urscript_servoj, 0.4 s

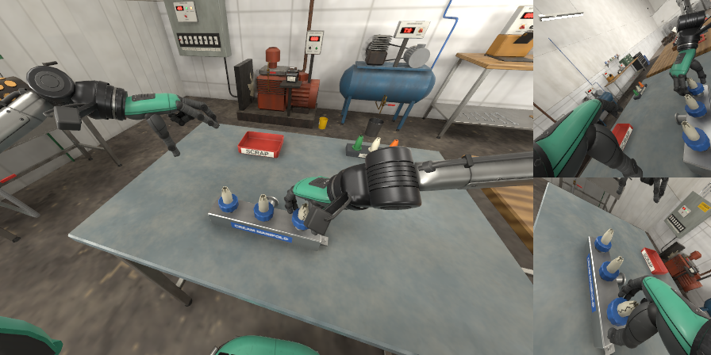R joints 129 46 -123 135 66 -44 59, 388 -36 82, -1 0 -100, 75 66 -1, 57, tips 15 11 124, 24 83 126, 6 83 126, -10 40 66, -22 39 60. L joints 40 74 -16 109 118 -56 -37, 497 235 213, 23 -38 -89, -48 75 -45, 96, tips 15 12 123, 24 -105 124, 6 -106 125, -10 -40 66, -21 -39 60. Torso joints 235. Base. Head 7 35. Camera 146 11 431, 72 11 -68, 13 -99 -2
servoj([2.2511, 0.8111, -2.1472, 2.3628, 1.1494, -0.7660, 1.0249]) # right
rq_move(103) # right
set_thumb([0.015, 0.011, 0.124]) # right
set_index([0.024, 0.083, 0.126]) # right
set_middle([0.006, 0.083, 0.126]) # right
set_ring([-0.010, 0.040, 0.066]) # right
set_little([-0.022, 0.039, 0.060]) # right
servoj([0.6923, 1.2888, -0.2820, 1.9107, 2.0619, -0.9846, -0.6513]) # left
rq_move(0) # left
set_thumb([0.015, 0.012, 0.123]) # left
set_index([0.024, -0.105, 0.124]) # left
set_middle([0.006, -0.106, 0.125]) # left
set_ring([-0.010, -0.040, 0.066]) # left
set_little([-0.021, -0.039, 0.060]) # left
set_torso([0.235])
set_base([0.000, 0.000, 0.0000])
set_head([0.1307, 0.6189])

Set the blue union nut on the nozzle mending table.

servoj([2.1939, 0.5187, -2.0139, 2.3442, 1.1245, -1.3702, 2.0079]) # right
rq_move(102) # right
servoj([0.6910, 1.2895, -0.2816, 1.9109, 2.0624, -0.9838, -0.6522]) # left
set_index([0.023, -0.106, 0.124]) # left
set_ring([-0.010, -0.040, 0.067]) # left
set_little([-0.020, -0.039, 0.060]) # left
set_base([0.000, 0.000, 0.0003])
